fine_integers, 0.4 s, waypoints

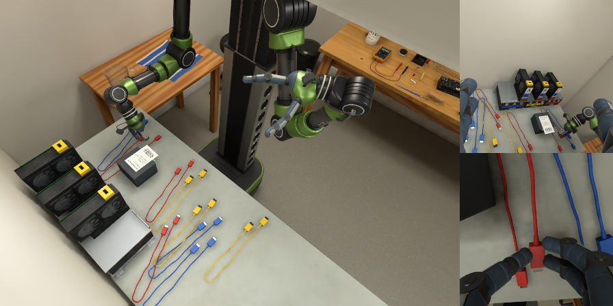R 447 -154 906, -6 0 -100, 2 -100 0, 10, tips 0 -13 143, 12 15 146, -12 14 146. L 367 352 1433, 81 -50 -29, -40 -85 34, 126, tips 0 75 145, 12 -74 147, -12 -74 147. Base. Camera 805 582 1934, -46 -32 -83, -65 76 7
44709,-15431,90564,31396,257,-880,1009,0,-1283,14350,1151,1481,14590,-1151,1390,14639,36746,35191,143272,21657,-2061,14397,12610,0,7517,14544,1152,-7408,14654,-1151,-7408,14654,0,0,0

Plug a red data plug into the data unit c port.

44699,-15511,94145,29529,4665,3728,0,0,1710,12551,1151,-1213,13284,-1151,-1406,13142,36792,35192,143248,21651,-2061,14403,12610,0,7519,14543,1152,-7410,14652,-1152,-7410,14652,1,-3,-1
